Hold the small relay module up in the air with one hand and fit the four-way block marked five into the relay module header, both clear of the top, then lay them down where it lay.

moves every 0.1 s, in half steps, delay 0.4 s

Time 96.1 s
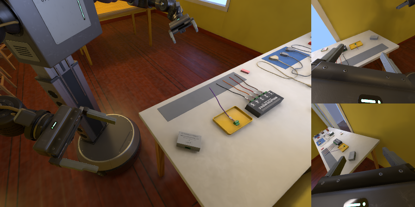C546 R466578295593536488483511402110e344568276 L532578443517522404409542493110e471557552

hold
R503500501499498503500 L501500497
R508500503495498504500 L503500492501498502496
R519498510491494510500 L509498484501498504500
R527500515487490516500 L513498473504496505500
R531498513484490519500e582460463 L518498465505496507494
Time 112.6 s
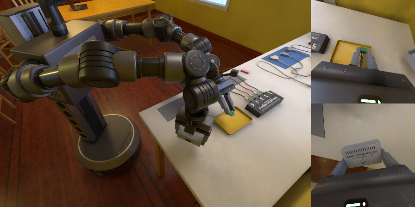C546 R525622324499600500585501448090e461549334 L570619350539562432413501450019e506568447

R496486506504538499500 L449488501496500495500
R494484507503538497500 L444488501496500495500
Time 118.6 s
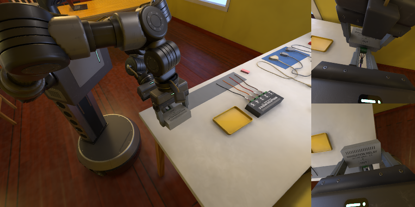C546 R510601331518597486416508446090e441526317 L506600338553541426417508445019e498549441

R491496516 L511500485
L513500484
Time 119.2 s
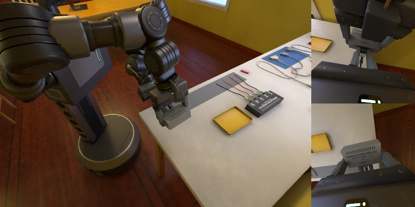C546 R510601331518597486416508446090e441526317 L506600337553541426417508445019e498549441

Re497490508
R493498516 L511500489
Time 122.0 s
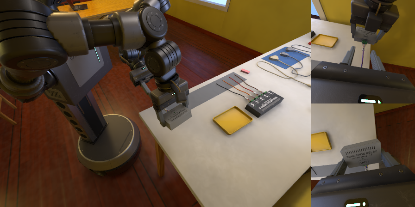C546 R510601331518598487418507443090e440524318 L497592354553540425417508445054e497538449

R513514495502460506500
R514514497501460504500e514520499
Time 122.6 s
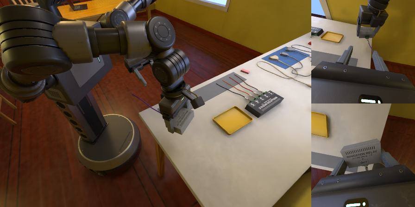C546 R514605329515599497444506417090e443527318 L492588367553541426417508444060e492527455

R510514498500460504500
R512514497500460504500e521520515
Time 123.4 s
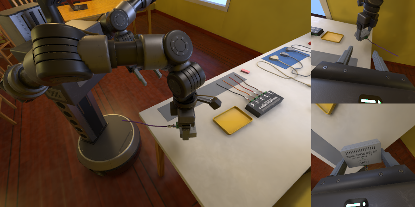C546 R519612328508600504500504400090e450535321 L492588367554541426417508444060e492527455

R507514495497460503500
R507514497497460503500
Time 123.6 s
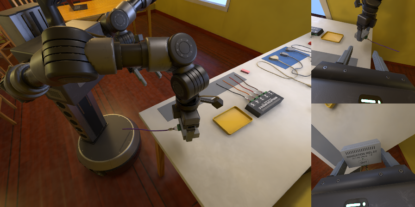C546 R520613328506600504514503401090e452537323 L492588367554541426417508444060e492527455

R505512496497460503500e515518522
R505512496496460501500e516520517
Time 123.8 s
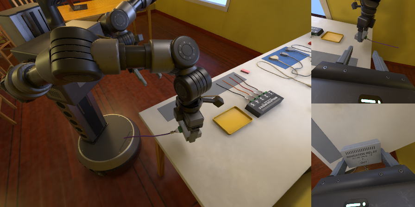C546 R521615327504600504529503404090e454538326 L492588367554541426417508444060e492527455

R505516496496458501500e516520517
R504516494496458501500e512516515
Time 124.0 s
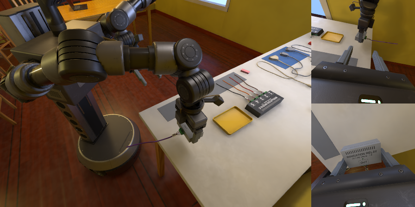C546 R522616327502600504543502410090e456541328 L492588367554541426417508444060e492527455

R504514494496460501500e512518515
R504514494496460501500e507510512
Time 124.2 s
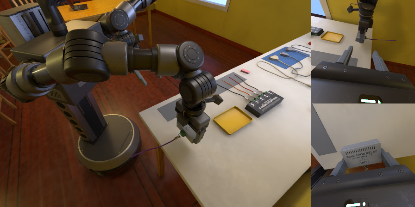C546 R523617326500600503555502417090e457542331 L492588367554541426417508444060e492527455

R504512494494460502500e504508509
R504512494494460500500e505508507
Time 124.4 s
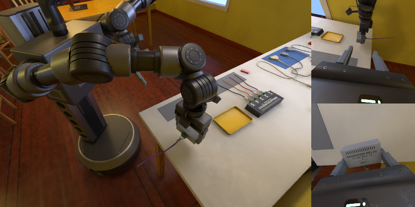C546 R523619326499600501567501426090e459544332 L492588367554541426417508444060e492527455

R504516494496462500500e507516502
R502530495498468501500
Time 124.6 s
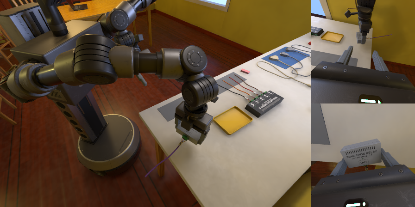C546 R524621325498600500578501437090e460546334 L492588367554541426417508444060e492527455

R502544495498478501500
R501548497498488501500e507532491 L500500500
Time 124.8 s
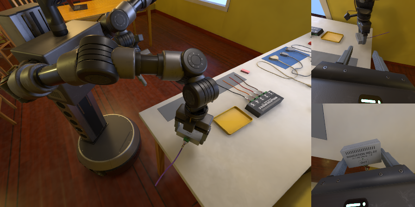C546 R524622325498600498586501449090e460547335 L492588367554541426417508444060e492527455

R500546500e510538492
R500532500
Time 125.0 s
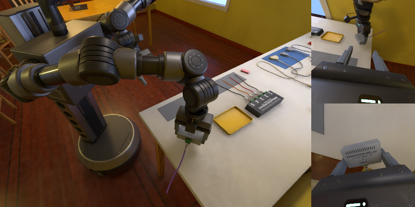C546 R525624324498600496593500462090e461549335 L492588367554541426417508444060e492527455

R500518500
R498508501
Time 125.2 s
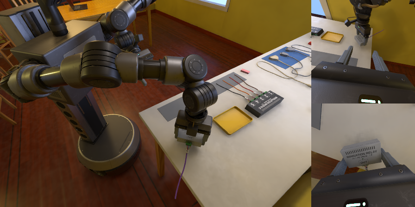C546 R525628323498600495595500470090e462551334 L492588367554541426417508444060e492527455

hold
hold
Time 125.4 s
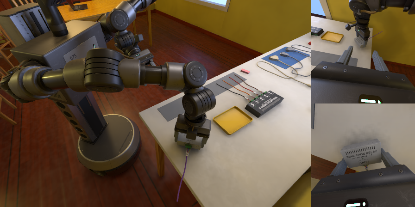C546 R525634323498600494596500472090e463555334 L492588367554541426417508444060e492527455

hold
R500502500500500500520
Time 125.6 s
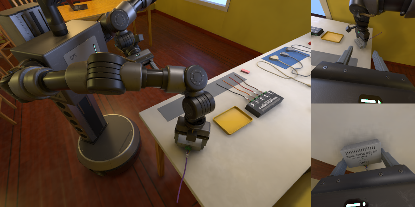C546 R525636323498600494596500472090e463556333 L492588367554541426417508444060e492527455

hold
hold
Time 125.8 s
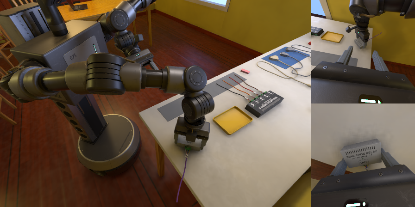C546 R525636323498600494596500472090e463556333 L492588367554541426417508444060e492527455

hold
hold
hold
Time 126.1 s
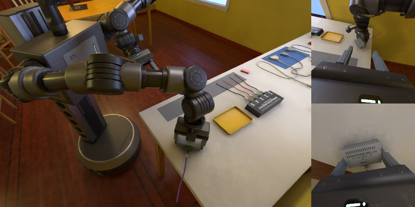C546 R525636324499600494596500472095e463556333 L492588367554541426417508444060e492527455

R498492501
R501482502
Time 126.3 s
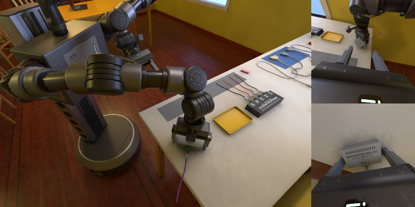C546 R525636323498600494596500472110e463556333 L492588367554541426417508444060e492527455

R501462502
R500442504
R485424506
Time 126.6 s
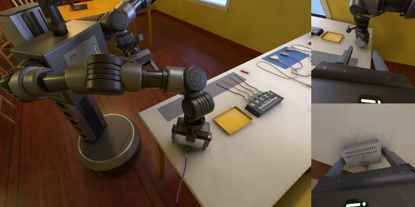C546 R525636323498600494596500472110e463556333 L492588367554541426417508444060e492527455

R460416507
R441416508
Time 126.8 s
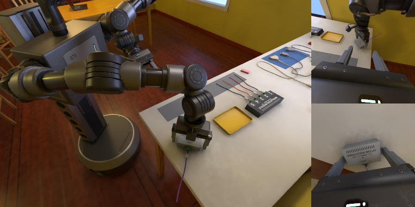C546 R525634324498600494596500472110e463555333 L492588367554541426417508444060e492527455

R436426508
R447444508
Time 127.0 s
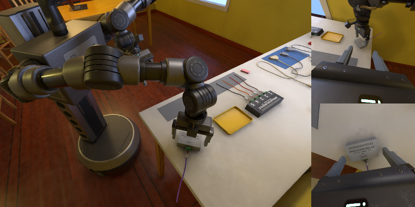C546 R525627324499600494596500472110e462552335 L492588367554541426417508444060e492527455

R465464505e467458483
R480480504
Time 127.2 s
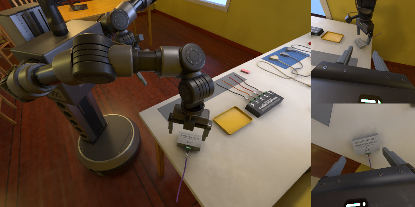C546 R520618325499600494596500472110e459545332 L492588367553541426417508444060e492527455

hold
hold
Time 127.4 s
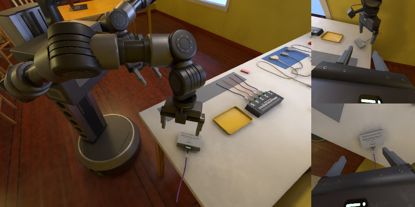C546 R514611326499600494596499472110e453536327 L492588367554541426417508444060e492527455

hold
hold
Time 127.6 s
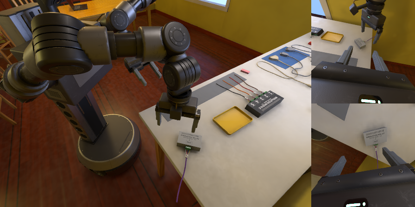C546 R511608326499600494596499472110e449532324 L492588367554541426417508444060e492527455

hold
hold
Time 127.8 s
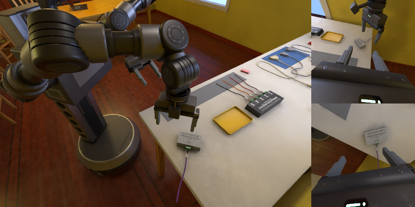C546 R510607326499600494596500472110e448530324 L492588367554541426417508444060e492527455

hold
hold
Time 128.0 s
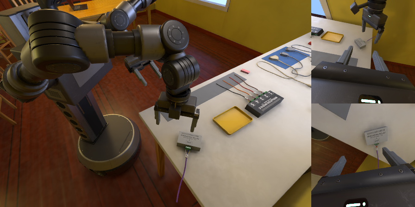C546 R510607326498600494596500472110e448530324 L492588367554541426417508444060e492527455

hold
hold
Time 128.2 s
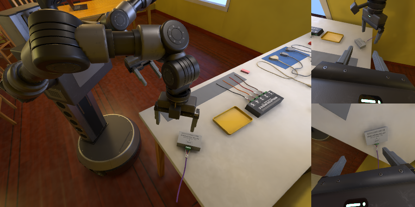C546 R510607326498600494596500472110e448531324 L492588367554541426417508444060e492527455

hold
hold
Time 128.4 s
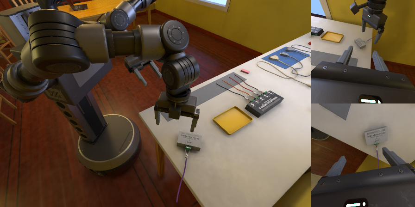C546 R510607326498600494596500472110e448531324 L492588367554541426417508444060e492527455

hold
hold
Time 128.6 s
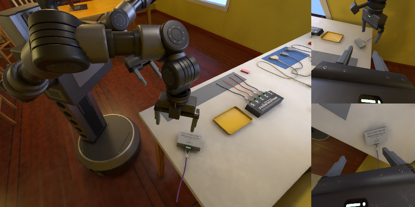C546 R510607326498600494596500472110e448531324 L492588367554541426417508444060e492527455

done
